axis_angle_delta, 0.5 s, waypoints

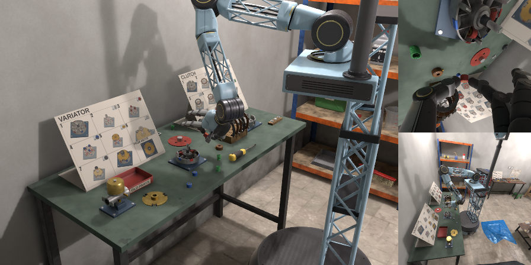R 507 115 102, 55 -50 -67, 82 19 54, 16, tips 0 -21 176, 30 108 170, 0 18 178, -30 109 168. Camera -129 1570 832, 38 -82 -42, -91 -42 0

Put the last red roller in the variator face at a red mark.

position: -1.1 9.4 0.0; rotation: 0.85 -0.52 -0.09 40.5; gripper: 0.1; thumb: 0.0 0.4 -0.1; index: 0.0 -0.7 0.4; middle: 0.0 -0.7 -0.2; ring: 0.0 -0.9 0.6
